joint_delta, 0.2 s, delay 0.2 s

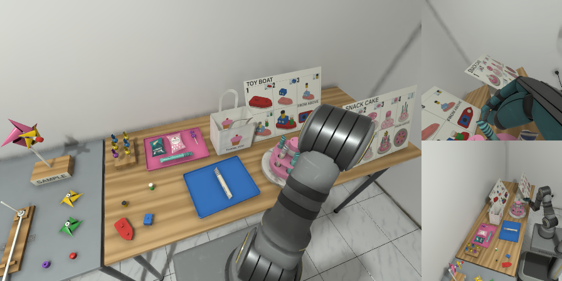R joints 49 29 -11 137 -8 -65 91, 341 -382 213, 94 -25 -22, -26 -96 -3, 0, tips 12 36 104, 18 44 105, 3 43 105. Torso joints 563. Base. Camera 13 132 773, 63 -22 -75, -33 -94 0

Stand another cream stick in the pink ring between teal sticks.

R501531504490506480499500t500503499i500498499m500500500 B500500500
